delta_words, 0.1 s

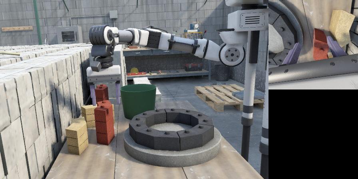R -109 220 829, 0 100 0, -100 0 -9, 72. Base. Camera 389, -1 22 98, 100 5 0

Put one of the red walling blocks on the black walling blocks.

R left 16 away 35 cw 14 B500500500
